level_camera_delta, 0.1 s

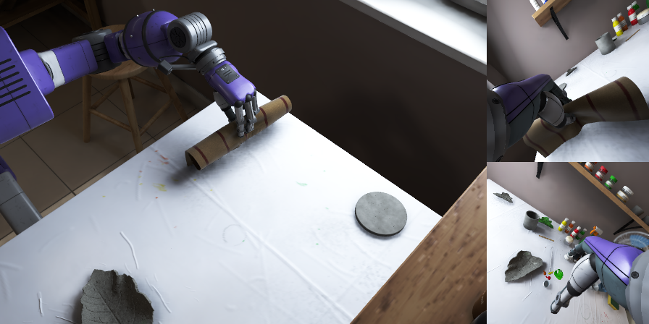R -357 526 296, 0 100 0, 63 0 -77, 96, tips 15 -12 123, 21 106 124, 4 106 125, -13 107 122. L 0 735 670, 25 93 -25, -65 36 67, 0, tips 15 -34 124, 24 -50 125, 7 -48 125, -10 -41 59. Base. Camera 1552, 0 78 62, 100 0 0

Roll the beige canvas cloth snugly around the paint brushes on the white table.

R500500500 L510489485486500487500t500496499i499503499m500502499r500500500
